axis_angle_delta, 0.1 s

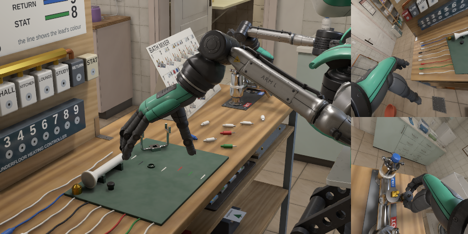R 500 -597 106, 0 0 -100, -50 -86 0, 26, tips 15 26 124, 23 66 125, 6 67 125, -10 41 58, -21 41 52. L 312 494 273, 1 0 -100, -88 -48 -1, 96, tips 15 12 123, 21 -106 124, 4 -106 125, -13 -107 122, -28 -104 102. Base. Camera -103 1175 648, 46 -81 -36, -87 -49 0

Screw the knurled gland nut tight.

right position: 0.0 0.1 0.1; rotation: -0.07 0.06 -1.00 5.5; gripper: 1.1; thumb: 0.1 1.4 -0.3; index: -0.1 -0.4 -0.1; middle: 0.0 -0.6 -0.2; ring: 0.0 0.0 0.0; little: 0.0 0.0 0.0
left position: 0.0 0.0 0.0
base: 0.0 0.0 0.0
